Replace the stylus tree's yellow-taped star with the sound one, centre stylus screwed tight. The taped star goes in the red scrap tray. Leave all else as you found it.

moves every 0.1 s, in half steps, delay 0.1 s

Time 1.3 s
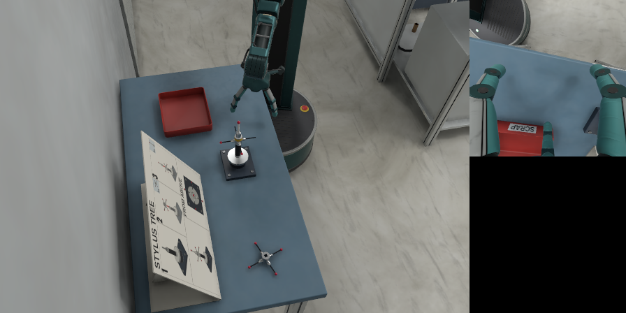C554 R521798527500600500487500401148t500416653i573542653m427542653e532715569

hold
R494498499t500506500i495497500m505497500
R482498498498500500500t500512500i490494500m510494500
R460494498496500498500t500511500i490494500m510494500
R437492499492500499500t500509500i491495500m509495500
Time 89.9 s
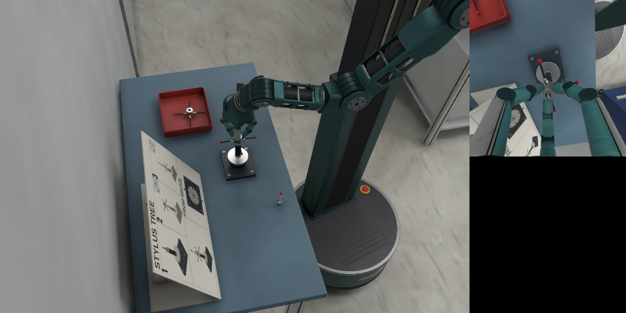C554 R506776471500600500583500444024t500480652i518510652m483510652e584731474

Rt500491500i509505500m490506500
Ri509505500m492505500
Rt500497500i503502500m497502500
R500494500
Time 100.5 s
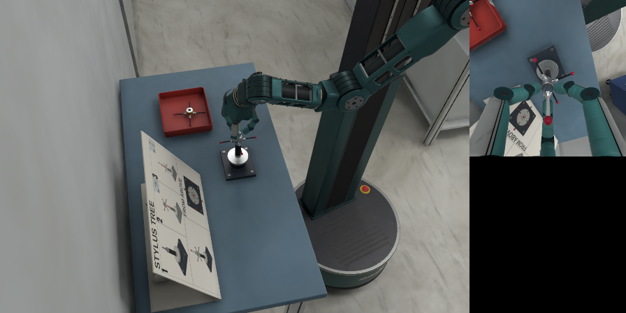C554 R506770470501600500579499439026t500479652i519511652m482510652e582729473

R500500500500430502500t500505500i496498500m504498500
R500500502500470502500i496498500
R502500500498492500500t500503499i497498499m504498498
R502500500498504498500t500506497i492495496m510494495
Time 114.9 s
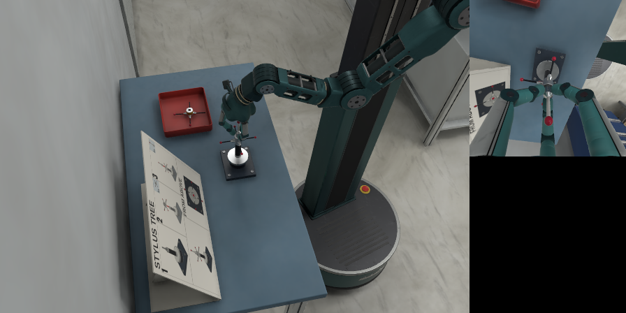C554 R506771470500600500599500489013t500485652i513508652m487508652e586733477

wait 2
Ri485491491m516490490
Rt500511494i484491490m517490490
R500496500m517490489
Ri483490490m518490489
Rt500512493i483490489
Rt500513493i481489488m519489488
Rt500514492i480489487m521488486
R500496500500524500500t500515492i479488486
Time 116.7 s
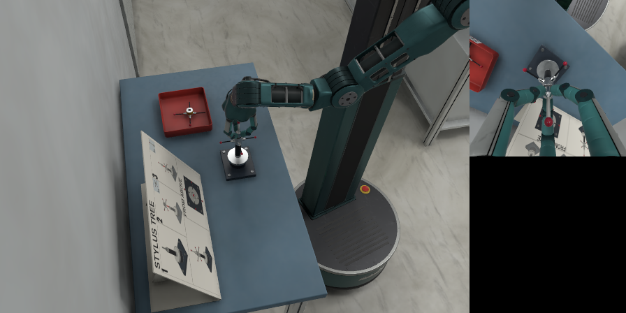C554 R506771471499600499509499400010t500487651i512507651m489507651e570716469

R500496500502550498500t500501500i499500500m500500501
R500496498500492500500t500499500i501500500m499500500
R500498498498434500500t500499500i501500500m499501500
R502500498498398498500t500498499i501500499m498501499
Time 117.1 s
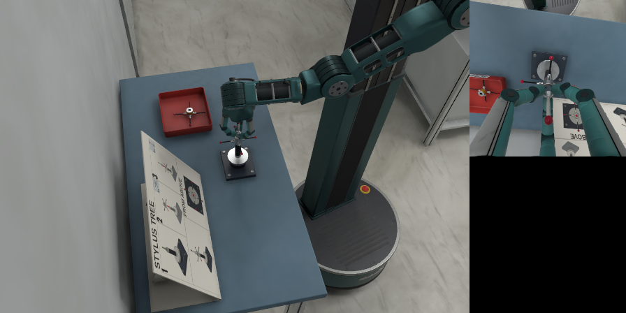C554 R505770471499600500489500401014t500485652i514508652m488507652e570715468

R504500500500388498500t500498499i501501499m497502500
R502502500500386500500t500493500i505503500m494504501
R502502502500386500500t500493501m494503501
R502502502500386502500t500502501i498499501m503498501
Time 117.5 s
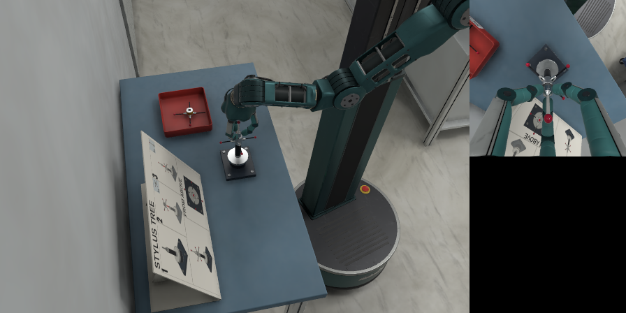C554 R506770470501600499564499424022t500480651i517510652m483510652e581728472

R500500502500386502500t500503501i497498501m504498500
R500500502500410502500t500504500m505497500
R500500502500452500500t500505500i496498500m503498500
R502502500500484500500t500505498i494497497m506496497
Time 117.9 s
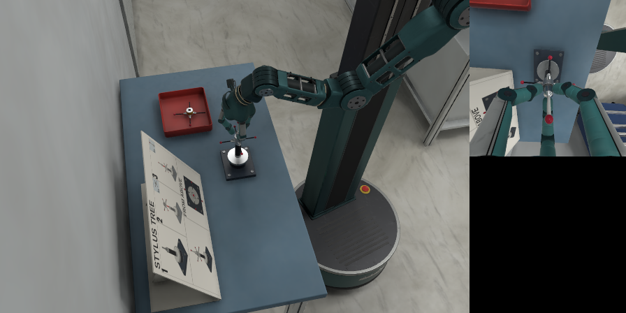C554 R506770470500600500599500484017t500482652i515509653m486508653e585732477

R500500500500494500500t500510495i486492492m514492492
R500500502498522500500t500514492i480489487m521488486
R500500502498568500500t500511494i485491490m516491490
R500498500500602500500t500510495i486492491
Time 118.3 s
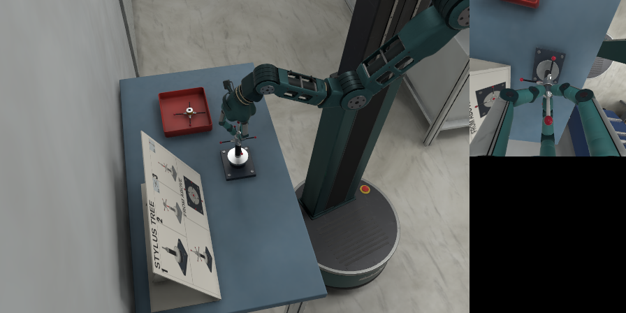C554 R506771470500600500598500482011t500486651i512507651m488507652e586733477

R500498500502614500500t500511495i485491491m517490490
R500498500502616500500t500513493i483490489m519489487
R500498500500616500500t500514492i481489487m521488486
R500498500500614500500t500515492i480488486m522487485
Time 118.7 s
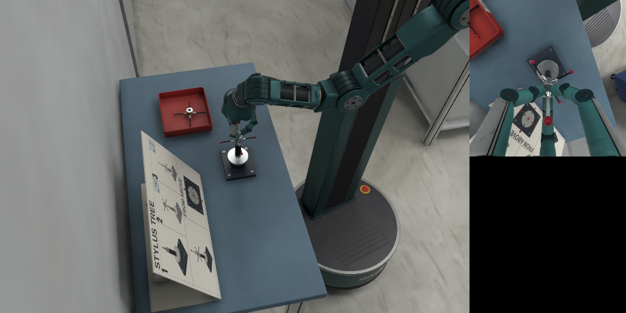C554 R506771470500600499548500412010t500487651i512507651m489507652e576723470

R500498500500614500500
R500498500502590500500t500508496i489494494m511493493
R500498500502548500500t500499500i500500501m500500501
R500498500500492500500i501500500m499500500
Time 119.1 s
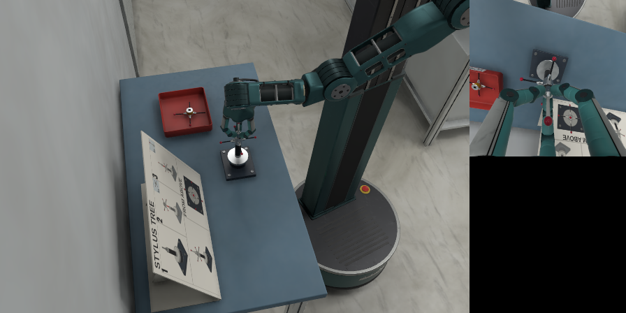C554 R506771471500600500480500402011t500487651i512507651m488507652e567711468

R500498500498434500500t500498500i501501500m499501500
R500500500498398498500t500498500i501501499m498501499
R502500500500386500500i502501499
R500500500500386502500t500494500i505503500m494504500
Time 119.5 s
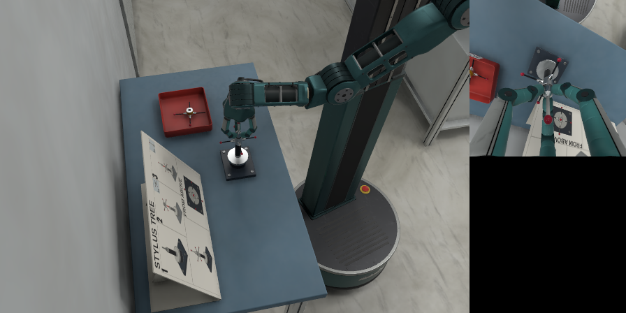C554 R506771470500600499519499402015t500484651i514508652m487508652e573719469

R502502502500386502500t500494501i505503501
R500500502500388500500t500502501i498499501m502499501
R502500502500386500500t500503501i497498501m503498501
R500500502500410502500t500504500
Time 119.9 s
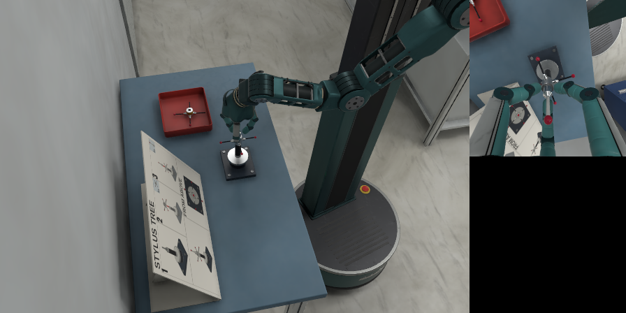C554 R506770470501600500590499456022t500481652i517510652m483510652e584731475

R500500502500452502500t500505500i496498500m504498500
R500500500500484500500t500505498i494496497m506496497
R500500500500496500500t500501500i498499500m502499500
R500500500500522500500t500503498i495497497m506497497
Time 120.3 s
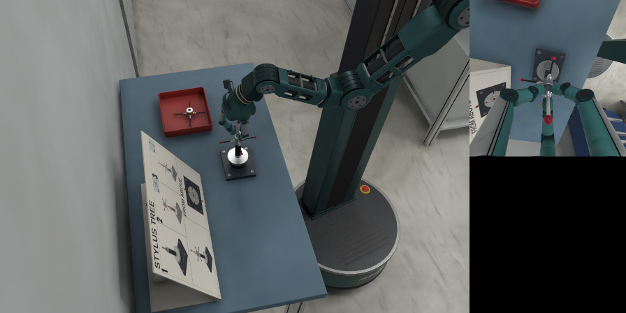C554 R506771471500600500599500487013t500485652i513507652m487507652e586733477

R500500500498568500500t500511495i486492492m514492492
R500500500498602500500t500516492i480488487m521488486
R500500500500614500500t500516492i480488487m521488486
R500500498502616500500t500517490i478487485m523487484
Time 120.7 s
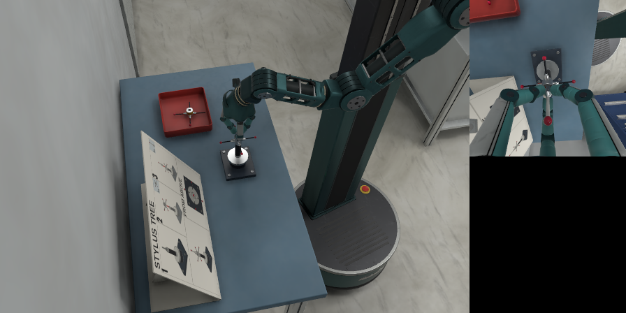C554 R506771471500600499580499440010t500487651i511507651m488507652e582729473

R500500498502616498500t500517491
R500498498500614498500
R498498498500614500500i479488486
R498498500502592500500t500509496i489493494m512493494
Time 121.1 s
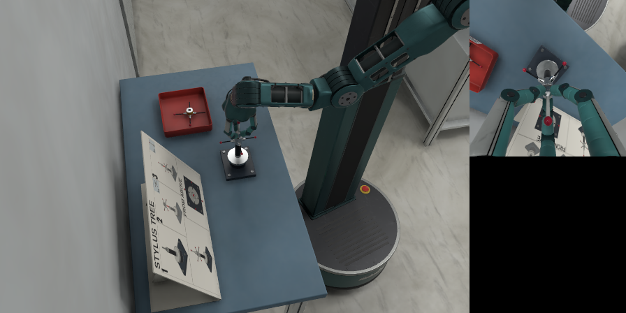C554 R506771471500600499509499400010t500487651i511507651m488507652e570716469

R498498500502548498500t500500499i499500500m500500501
R498498500500492498500t500499500i501500500m499500500
R498500500498434500500t500499499i501501499m499501499
R500502500498398500500t500499500i501500499m498501499
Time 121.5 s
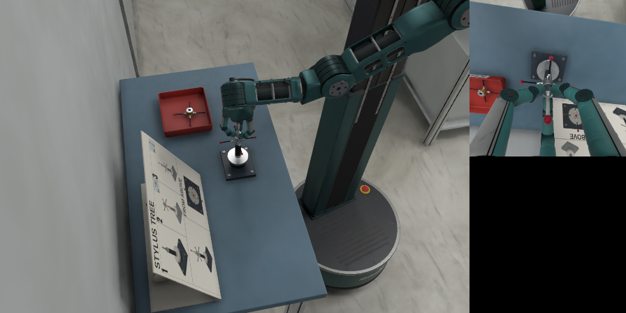C554 R506770471500600500489500401014t500485652i514508652m487507652e570715468

R502500500500386500500t500498500i501500499m497502500
R502500500500386500500t500492501i505503500m494504501
R502500500500388500500i507504501
R502502502500386500500t500503501i498499501m503498501
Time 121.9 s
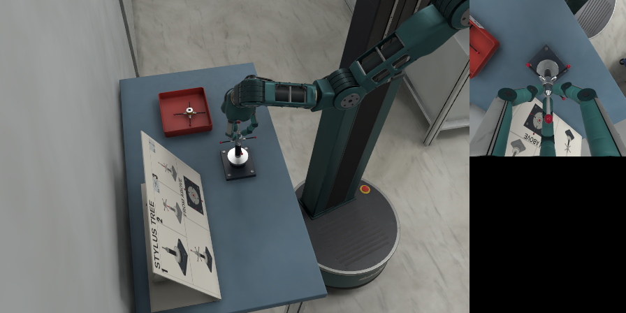C554 R506770470501600499564499424023t500480652i517510652m483510652e581728472

R500500502500386502500t500504500i497498500m504498500
R500500502500410502500t500505500m505497500
R500500502500452502500t500504500i495497500m503498500
R500502500498484500500t500505498i494497498m506496497
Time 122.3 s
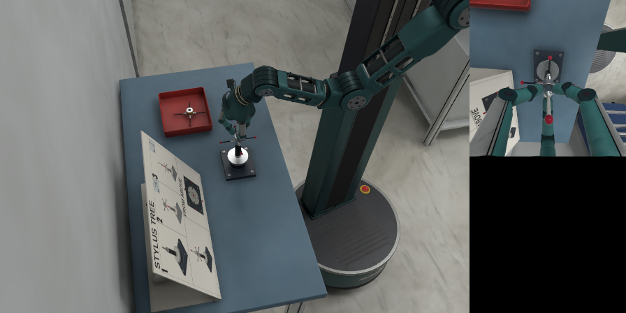C554 R506770471500600500599500484017t500483652i515509652m486508653e586733477

R500500500498494500500t500511495i487492493m514492492
R500500500500522498500t500511493i485492490m516491489
R500500500500568498500t500510495i487492492m514492491
R500498500500602500500t500510495i487492492m515492491
